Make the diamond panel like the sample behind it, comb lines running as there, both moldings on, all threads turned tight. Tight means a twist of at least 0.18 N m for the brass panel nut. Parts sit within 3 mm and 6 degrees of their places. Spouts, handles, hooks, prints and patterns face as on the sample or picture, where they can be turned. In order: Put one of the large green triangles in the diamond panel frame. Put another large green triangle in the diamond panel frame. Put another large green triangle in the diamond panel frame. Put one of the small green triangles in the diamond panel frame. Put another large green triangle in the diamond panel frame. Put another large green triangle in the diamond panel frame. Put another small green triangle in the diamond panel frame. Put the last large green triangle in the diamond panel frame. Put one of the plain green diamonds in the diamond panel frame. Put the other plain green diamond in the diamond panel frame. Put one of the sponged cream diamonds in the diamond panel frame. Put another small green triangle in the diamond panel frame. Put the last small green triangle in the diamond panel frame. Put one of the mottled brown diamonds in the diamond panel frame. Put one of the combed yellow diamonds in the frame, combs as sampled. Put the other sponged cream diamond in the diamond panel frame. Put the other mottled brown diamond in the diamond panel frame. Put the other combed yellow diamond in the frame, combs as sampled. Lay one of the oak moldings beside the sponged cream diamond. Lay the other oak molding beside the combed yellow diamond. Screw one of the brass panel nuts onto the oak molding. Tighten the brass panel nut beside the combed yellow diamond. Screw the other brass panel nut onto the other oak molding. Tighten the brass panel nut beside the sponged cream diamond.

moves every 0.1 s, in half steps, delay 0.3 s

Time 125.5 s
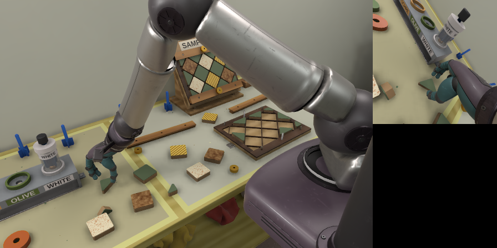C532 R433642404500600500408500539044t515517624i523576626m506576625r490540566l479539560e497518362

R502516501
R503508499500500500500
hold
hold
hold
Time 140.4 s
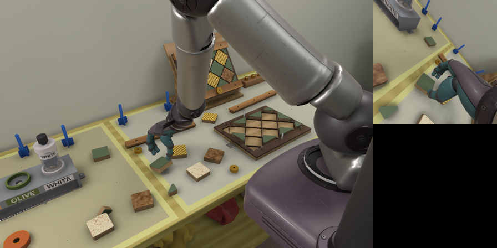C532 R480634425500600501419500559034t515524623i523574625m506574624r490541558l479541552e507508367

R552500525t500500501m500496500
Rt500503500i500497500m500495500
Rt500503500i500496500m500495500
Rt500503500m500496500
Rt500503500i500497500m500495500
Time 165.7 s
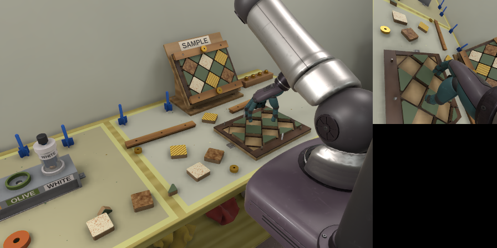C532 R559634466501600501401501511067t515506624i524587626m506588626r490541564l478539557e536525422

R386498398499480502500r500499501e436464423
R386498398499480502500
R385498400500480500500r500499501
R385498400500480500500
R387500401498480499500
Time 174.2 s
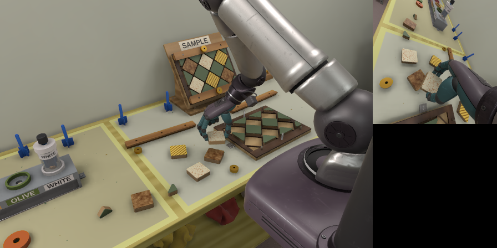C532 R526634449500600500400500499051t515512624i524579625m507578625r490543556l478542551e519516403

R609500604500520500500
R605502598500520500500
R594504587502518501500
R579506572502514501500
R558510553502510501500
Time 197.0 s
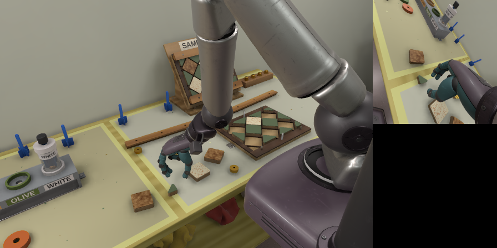C532 R486638397500600500404500529035t515522624i524571625m506571625r490540566l479539559e510503364

R501508498
hold
hold
hold
hold
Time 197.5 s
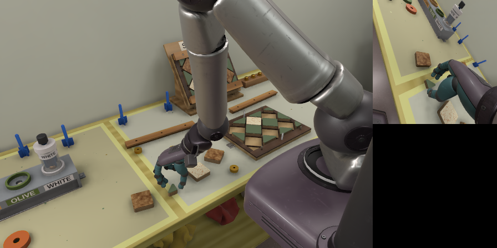C532 R484642395500600500404500530035t515522624i524571625m506571625r490540566l479539559e506507362

hold
hold
hold
R504498501
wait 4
R502504501502502501500
R502510501
R504518501
R504522501500502500500
R504522501
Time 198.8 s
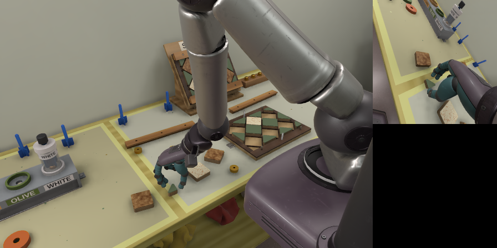C532 R484642395500600500405500530035t515522624i524571625m506571625r490540566l479539559e505508362

R502518501
hold
hold
hold
hold
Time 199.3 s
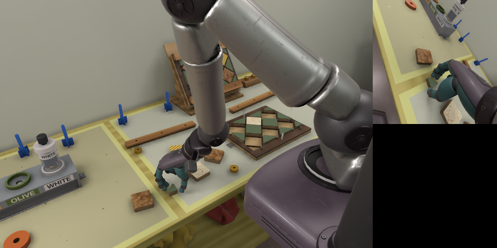C532 R484646395500600500405500531035t515522624i524571625m506571625r490540566l479539559e502512363

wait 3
R504500500t500505500i500496500m500495500
hold
Rt500505500i500496500m500495500
R503500499t500505500i500496500m500495500
Rt499504500i500496500m500495500
Rt499504500i500496500m500495500
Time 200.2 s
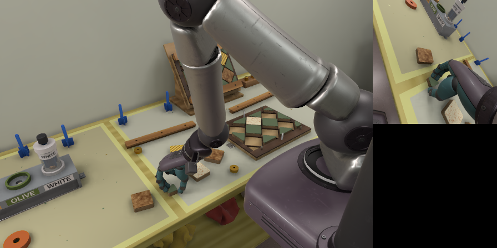C532 R484647395500600500405500531025t516527624i524568625m506566625r490540566l479539559e501513363

Rt500499500i500495500m500500499
Rt500502499i499500500m500499499
Rt501507498i499499499m500497499r500500499
Rt501512497i499498499m500494499r500500497l500500498
Rt501513497i500495499m500493498
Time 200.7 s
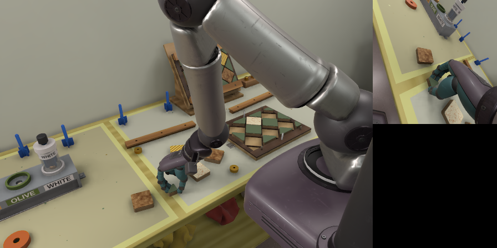C532 R484647395500600500405500531020t515528625i523564625m506564625r490540566l479539559e501513363

R503498499r500500497l501500497
R503492499500502500500r500500497
R503482499500504500500i499495498r500500497l501501497
R511466504500512500500r500500497
R525452514500524500500
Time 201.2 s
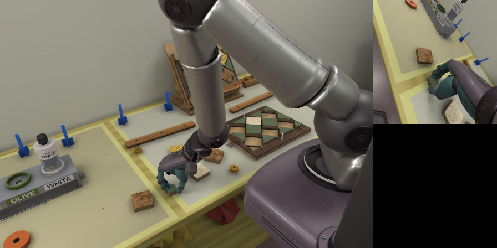C532 R484647395500600500405500531018t515530624i524564625m507563626r490540562l479539556e502512363

R548446530500538500500r500501497l500500498
R573452549500550500500e541458495
R595464564500558500500e530472506
R608476574500566500500r499501498l500501499e517488516
R616488577500570500500e506500528
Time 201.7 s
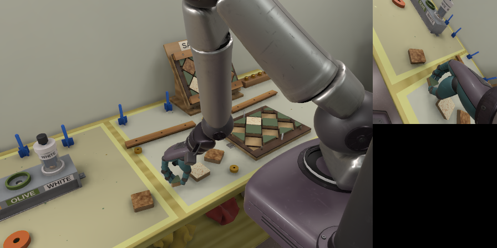C532 R491638399500600500413500549018t515530624i523563625m507563626r491540558l479540553e509504361

R619494580502572501500e499508536
R619498580500570500500m499493497r500502499l500501499e497512544
R621498581500570500500
R620498578500570500500
R620500578500570500500
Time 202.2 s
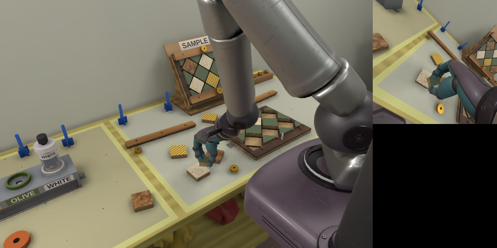C532 R514635415500600500446500584018t515530624i523563625m507563626r490542556l478541552e511503367

R616502577501568498500
R609504572501564498500
R597506565501556498500
R582508552502548501500
R564514540502536501500e496528542
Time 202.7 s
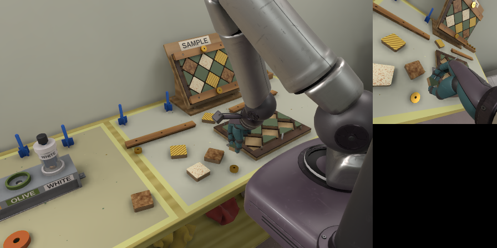C532 R541636433500600500498500600018t515530624i523563625m506563625r490543556l478542551e514505380

R543520526500524500500
R526522517501514498500
R512522507
R506516502t499512497
hold
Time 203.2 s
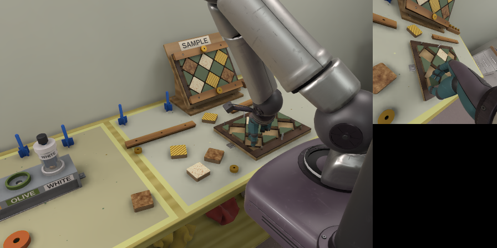C532 R551639440500600500519500598018t515530624i523563625m506563625r490543556l478542551e514510389

hold
hold
hold
R503500499
hold
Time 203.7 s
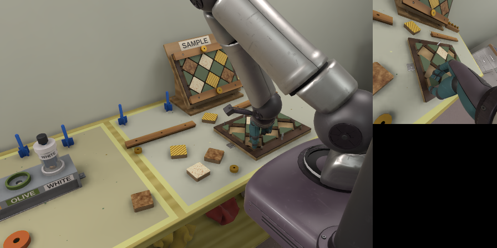C532 R552641440500600501520499598018t514530625i523563625m506563625r490543556l478542551e512513391

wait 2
R501500496511502500500
R502502494523502496500
R502504490533500494500
R501504492533500494500
R503504493526500495500
R502506494
R502506494
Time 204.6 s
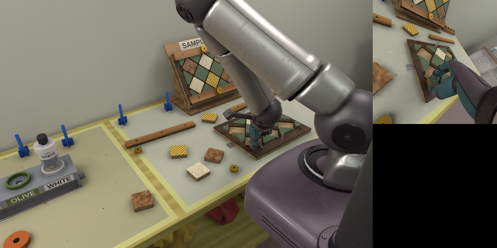C532 R552642439503599515520485597018t514530625i523563625m506563625r490543556l478542551e501524385

R500504494500500500500
R500504494493500501500
R501506496486500503500
R503508503474500505500t501510497
R504508510465500506500
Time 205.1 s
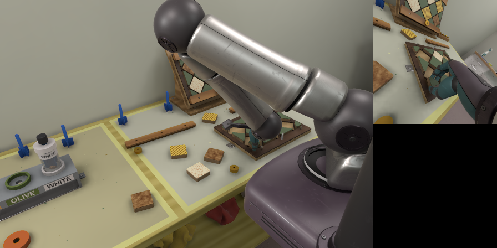C532 R552642439504598521520478595018t514531624i523564625m506563626r490543556l478542551e497529382

R504506510472498506500
hold
hold
R502502501498500499500
hold
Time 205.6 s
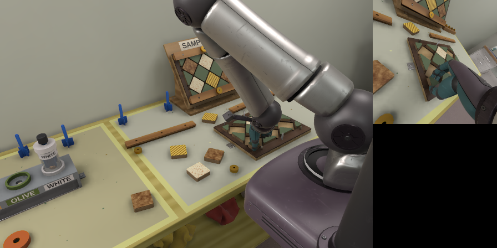C532 R552643439500600504521496598018t515531624i523564625m506564626r490543556l478542551e509517391

hold
hold
Rt501505499i500497500m500496499
R503500499t500501500i500501500m500499500
Rt500498500i500502500m500502500
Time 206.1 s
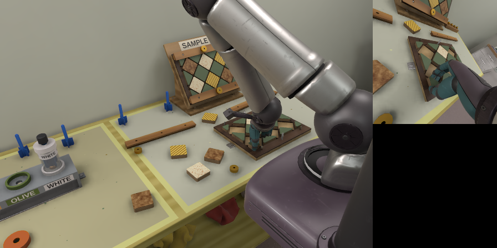C532 R552643439500600503521497598018t515531624i523564625m506563626r490543556l478542551e509516391

R503498499t500496500i500504500m500504500
R501490498t500488500i500510500m500511499r500499502l500499501
R498478495500498500500t500474500i500522500m500522499r500497503l500500503
R478464485499494502500t500479500i500518500r500498506l500499503
R454456471499490502500t500488500m500511500r500499504l501498506
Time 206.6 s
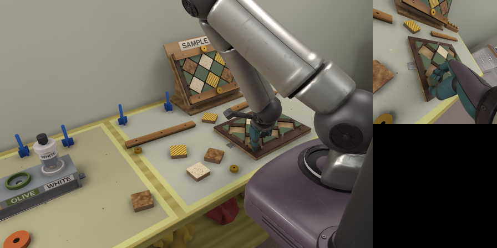C532 R552642439501600503521497598035t515522624i524572625m507572626r490542557l478541552e510516391

R419460448500486500500e485458386
R394472432500482500500r500500502l500500503e470474359
R377484421500478500500t500501500r500500502l500500502e465490346
R369494418498478499500r500500502e473500343
R367498417498478499500r500500502e483506344
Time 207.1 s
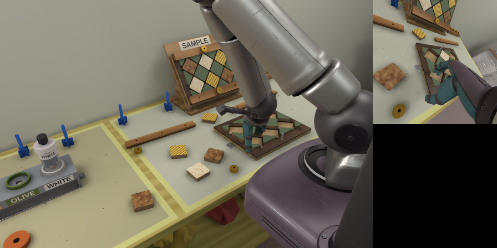C532 R540635433500600502513498599067t515506624i524587625m507588625r490540562l478539558e509508374

R366500416497476501500r500500502e492512348
R368498415499476502500r500500502e502516354
R367498417499476502500e512522363
R367498417500476500500
R367500417498476499500
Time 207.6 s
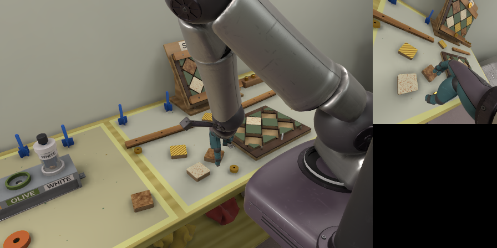C532 R512634416500600502497498600066t515506624i524587625m507588625r490540565l478539559e504509342

R367500417498478499500
R369500418497478501500
R375504420499480502500
R383510425499480502500
R403520440500484500500
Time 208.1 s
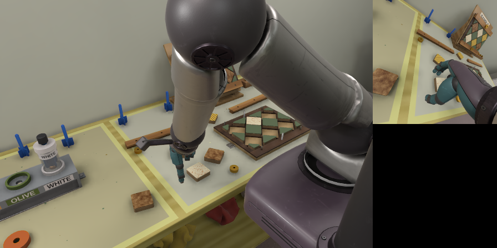C532 R483634399500600501480499598066t515506624i524587625m507588625r490540566l478539559e508515318

R426528453500486500500
R457530472
R480528486
R495518496
hold
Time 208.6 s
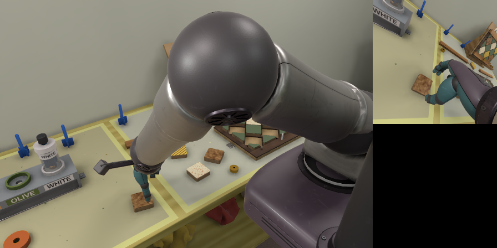C532 R463639386500600501469499595066t515506624i524587625m507588625r490540566l478539559e507524308

hold
hold
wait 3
R502504501498498499500
R502510501
R502518501
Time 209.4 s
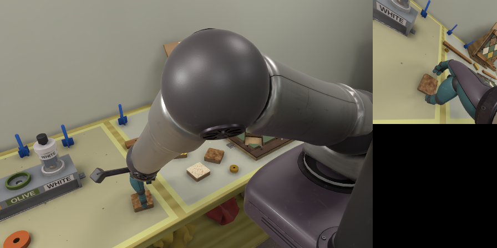C532 R463641386500600501469499595066t515506624i524587625m507588625r490540566l478539559e506526308

R502524501499498502500
R502522501
R503518499
hold
hold
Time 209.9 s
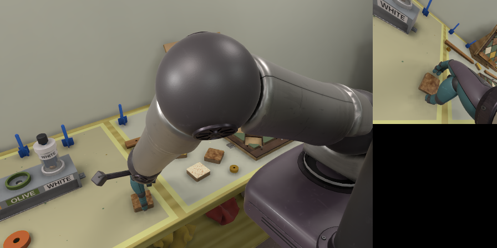C532 R463645386500600500467500595066t515506624i524587625m507588625r490540566l478539559e504527310

R504500501
hold
hold
hold
Rt500505500i500495500m500495500
R502500501
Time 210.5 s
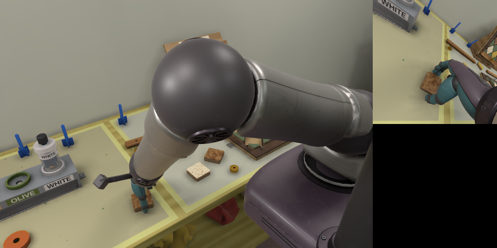C532 R463646386499600500467500594066t515506624i524587625m507588625r490540566l478539559e503528310

Ri500495500m500495500
Rt500504500i500495500m500495500
Rt500504500i500495500m500495500
Rt500504500i500495500m500495500
Rt500501500i500499500m500499500
Rt501506500i500498500m500498499r500500499l501500499
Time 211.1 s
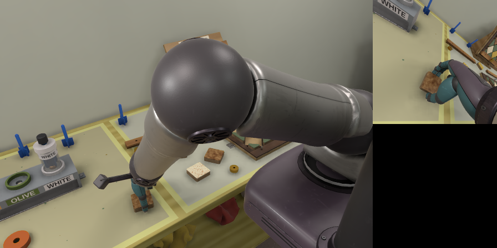C532 R463646386500600500467500595054t515512624i524580625m506581626r490540566l478539559e503528310

Rt501511499i500496500m500496499r500500497l501500497
Rt501513499m500495499
Rt501513499i499493499m500494499r500500497l501500497
Rm499493499r500500497
R503494499r500500497l500500498
R503484499r500500497l500500498
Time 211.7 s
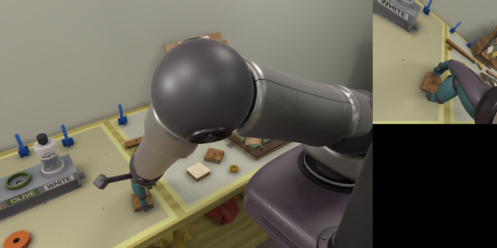C532 R463646386499600500467500595052t515513625i524579626m507579625r490540563l479539557e503528310

R510466508500504500500
R522446522500506500500m500494499r500501497l500501498
R544440546500510500500
R569446571500514500500
R589460594500518500500t500513498r499501499l500501499
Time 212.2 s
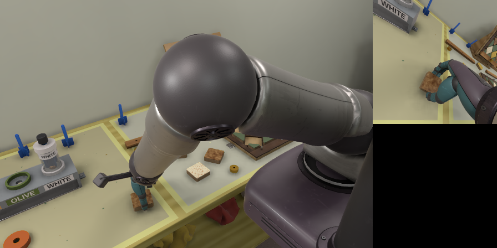C532 R463643387500600500468500595051t515513625i523579625m506579626r490540559l479540554e505525310

R600476607500520500500
R604488611500520500500
R606496611500520500500r500501499l500501499
R608498612501520498500
R609500610501520498500
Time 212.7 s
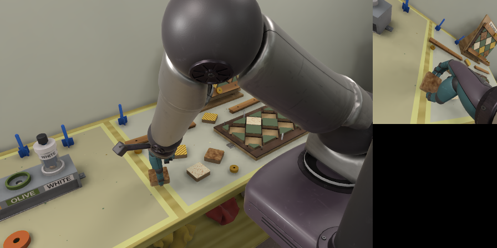C532 R479634403500600500479500598051t515513624i523579625m506579626r490541557l478541552e505514326

R609500610502522501500
R607498610502522501500
R608498612500520500500
R608498612500520500500
R608498612500520500500
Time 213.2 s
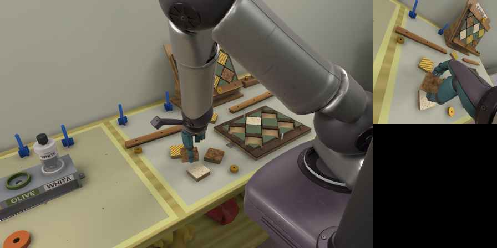C532 R501634426500600500494500600051t515513624i523579625m506579626r490542556l478542551e504509353

R609498610502520501500
R606498607502520501500
R601500603500518500500
R590502592500516500500
R576506578500514500500
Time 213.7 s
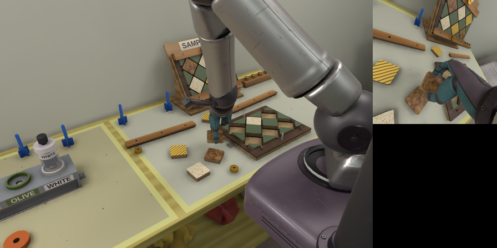C532 R524634450500600500509500600051t515513624i523579625m506579626r490542556l478542551e513507382

R559510558502512501500
R539514537
R522516520
R510516508
R504514501
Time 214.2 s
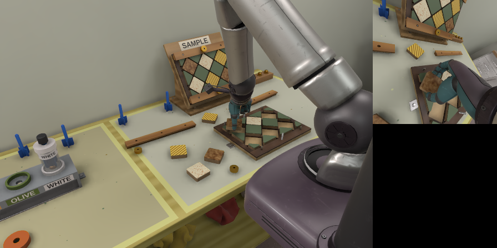C532 R540636467500600500519500598051t515513624i523579625m506579626r490542556l478542551e522509398

R502508501
hold
hold
hold
hold
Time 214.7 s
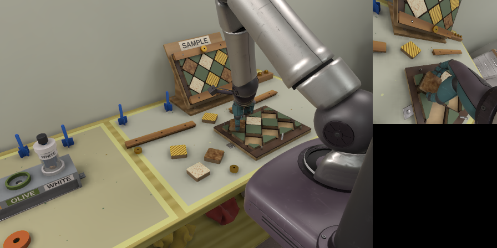C532 R542639469500600500520500598051t515513624i523579625m506579626r490542556l478542551e522511400

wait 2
R503502497
R503504497
R503508497
R503508499
R503508499
R503506499
Rt499512499r500501500
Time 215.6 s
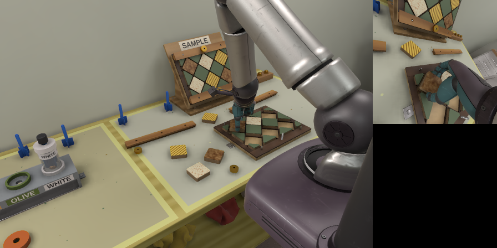C532 R542640468500600501520500598051t515513624i523579625m506579626r490542556l478542551e522512401

hold
hold
Rt500506500i500497500m500497500
Rt501500500i500501500m500499500r500499500
R501498498t500498500i500502500m500502500
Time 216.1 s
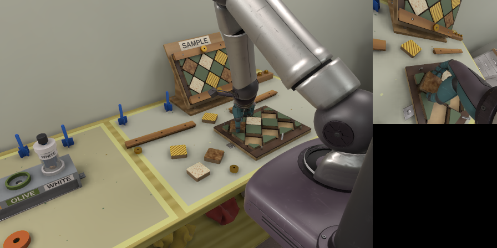C532 R542640468500600500520500598051t514513624i523579625m506579626r490543556l478542551e521512401

Rt500496500i500504500m500504500
R500490500500498500500t500493500i500508500m500509500r500499502l500499501
R496480499t501495500m500510500l501497503
R475476486500494500500t501498500i500504500m500507499r500499506l500499504
R447476470500492500500m500501499r500499504l500499503
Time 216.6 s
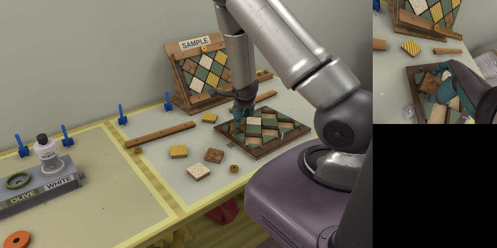C532 R542640468500600500520500598061t514508624i524584625m506583626r490542557l478542551e521512401

R413482452500486500500m500498500l500501504
R390488441500484500500r500500502l501499504
R373494434500480500500r500500502l501499504
R369496430500480500500r500500502
R367500429500478500500r500500502
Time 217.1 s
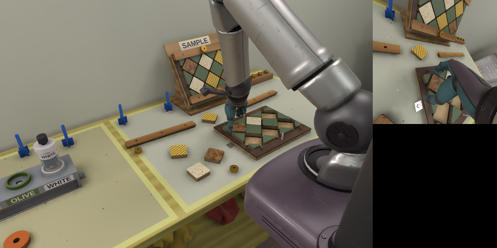C532 R530636462500600500513500599067t515506624i524587625m506588625r490540562l478540557e516509391

R369500430500478500500r500500502
R378504434500480500500
R388506440500482500500
R408516450498486499500
R427520462499488502500
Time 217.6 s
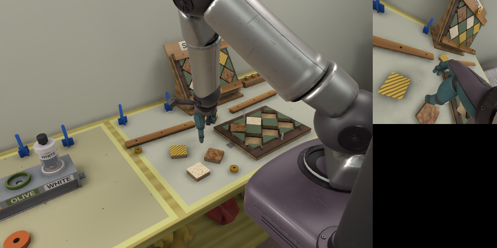C532 R501636448500600501498499600067t515506624i524587625m506587625r490540565l479539560e504512370

R456524476
R479522487499496502500
R495516496
hold
hold
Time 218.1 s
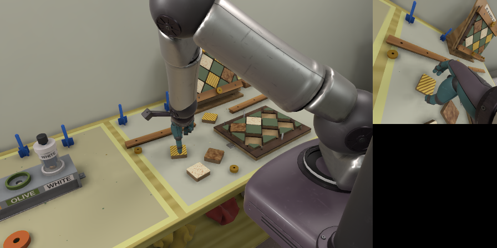C532 R487640441500600500490500600067t515506624i524587625m506587625r490540566l479539560e498517361

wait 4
R503504499
R503508499
R503518499
R504522500
R504522500
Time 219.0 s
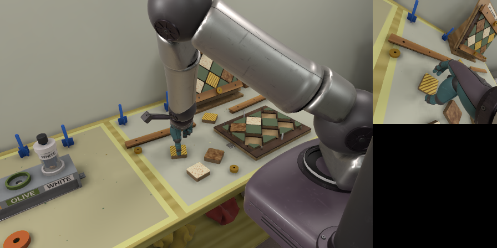C532 R487642441500600500490500599067t515506624i524587625m506587625r490540566l479539560e497519362

R503516499
hold
hold
R502500501
hold
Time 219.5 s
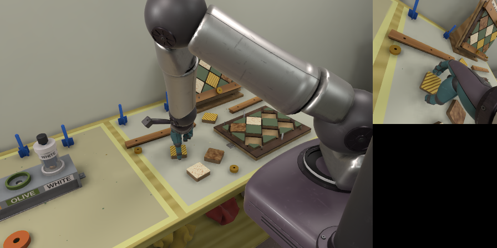C532 R487646441500600500490500599067t515506624i524587625m506587625r490540566l479539560e495522363

hold
Rt500505500i500495500m500495500
R504500501
Rt500505500m500495500
Rt500505500i500495500m500495500
Ri500495500m500495500
Rt500504500i500495500m500495500
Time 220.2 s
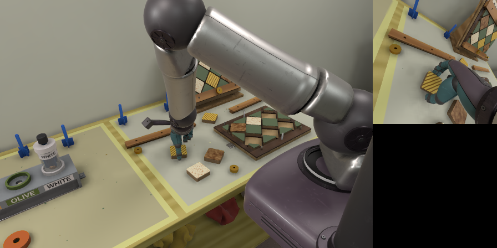C532 R487646441500600500490500599059t515510624i524583625m506583625r490540566l479539560e495522364

Rt500502500i500499500m500499500
Rt500507500i500498500m500498499r500500499l500500499
Rt500512499i500497500m500496499r500500497l500500497
Rt500513499i500495500m500495499l501500497
Ri499494499m500493498r500500497
Rt501512499i499493499r500500497l501501498
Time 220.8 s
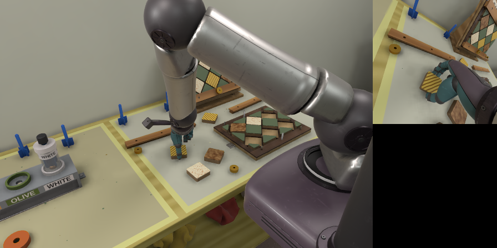C532 R487646441500600500490500599052t515513625i524580626m506580625r490540564l479539558e495522364

R503492499500498500500l500500498
R503482499500496500500m500493499r500500497l500500498
R513466501502488501500l500500498
R530452506502480501500r500501497l500501498e544442530
R561446516500468500500e574422568
